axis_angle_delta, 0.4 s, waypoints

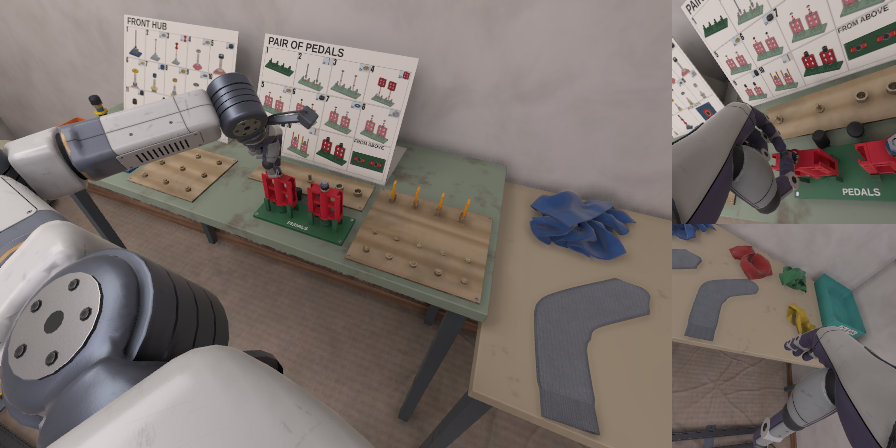R 425 -441 254, 0 0 -100, 100 0 0, 96, tips 15 -12 123, 21 106 124, 4 106 125, -13 107 122, -28 104 102. L 393 561 114, 1 0 -100, -69 -73 0, 1, tips 20 -36 106, 18 -59 108, 7 -44 64, -10 -42 57, -22 -41 52. Base. Head 47 46. Camera 104 59 535, 47 51 -72, 74 -68 0

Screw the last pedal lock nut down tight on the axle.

right position: 0.1 0.0 0.0; rotation: -0.70 0.72 -0.01 0.1; thumb: 0.0 0.0 0.0
left position: 0.1 0.1 -0.4; rotation: -0.03 0.03 -1.00 8.9; gripper: 0.0; thumb: 0.3 -2.9 -2.3; index: 0.8 3.0 -2.6; middle: 0.0 0.0 0.0; ring: 0.0 0.0 -0.1; little: 0.0 -0.1 -0.1
base: 0.0 0.0 0.0
